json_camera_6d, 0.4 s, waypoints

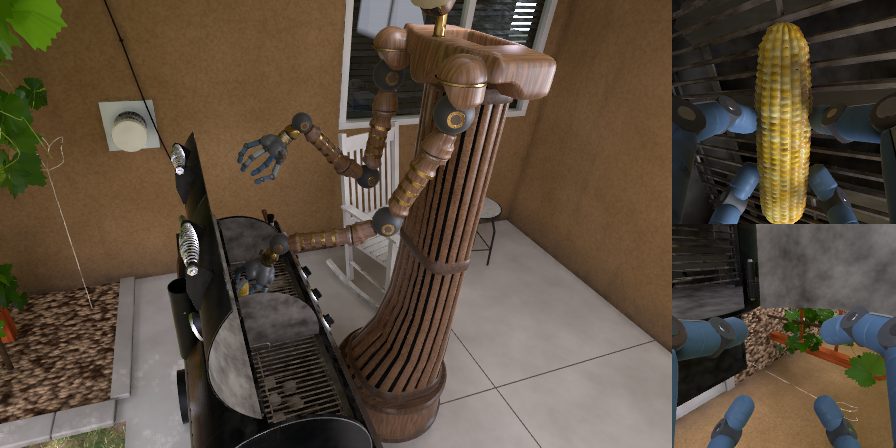R -347 -216 1790, -75 65 11, -64 -76 13, 89, tips 0 -54 179, 55 0 179, 0 54 179, -54 0 179. L -374 281 1807, -57 73 39, 49 -8 87, 64, tips 0 41 177, 40 -2 178, 2 -42 178, -42 1 178. Camera 2169, 5 -84 -53
{"right": {"position": [-0.347, -0.216, 1.790], "rotation": [-0.170, -0.026, -0.985, -0.636, -0.761, 0.130], "gripper": 0.089, "thumb": [0.000, -0.054, 0.179], "index": [0.055, 0.000, 0.179], "middle": [0.000, 0.054, 0.179], "ring": [-0.054, 0.000, 0.179]}, "left": {"position": [-0.374, 0.281, 1.807], "rotation": [-0.660, -0.683, 0.312, 0.494, -0.082, 0.866], "gripper": 0.064, "thumb": [0.000, 0.041, 0.177], "index": [0.040, -0.002, 0.178], "middle": [0.002, -0.042, 0.178], "ring": [-0.042, 0.001, 0.178]}}

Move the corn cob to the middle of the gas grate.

{"right": {"position": [-0.346, -0.217, 1.789], "rotation": [-0.169, -0.025, -0.985, -0.635, -0.762, 0.128], "gripper": 0.089, "thumb": [0.000, -0.054, 0.179], "index": [0.054, 0.000, 0.179], "middle": [-0.001, 0.054, 0.179], "ring": [-0.054, 0.000, 0.179]}, "left": {"position": [-0.366, 0.273, 1.803], "rotation": [-0.662, -0.680, 0.315, 0.494, -0.080, 0.866], "gripper": 0.076, "thumb": [0.000, 0.048, 0.177], "index": [0.047, 0.000, 0.179], "middle": [0.002, -0.050, 0.178], "ring": [-0.049, 0.001, 0.178]}}
